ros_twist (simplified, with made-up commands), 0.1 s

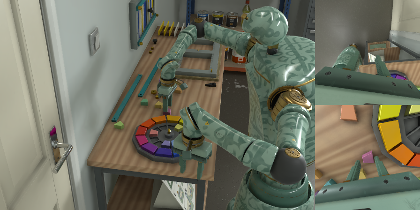R 499 -208 39, 0 0 -100, 38 93 0, 42. L 432 356 147, 0 0 -100, 87 -49 0, 48. Base. Camera 528 1282 973, 1 -85 -53, -100 -1 -1

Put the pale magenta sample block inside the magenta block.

right_twist: {linear: {x: -0.004, y: 0.002, z: -0.056}, angular: {x: 0.00, y: 0.00, z: 0.00}}
right_gripper: {position: 0.042}
left_twist: {linear: {x: 0.000, y: 0.000, z: 0.000}, angular: {x: 0.00, y: 0.00, z: 0.00}}
left_gripper: {position: 0.048}
cmd_vel: {linear: {x: 0.000, y: 0.000}, angular: {z: 0.00}}
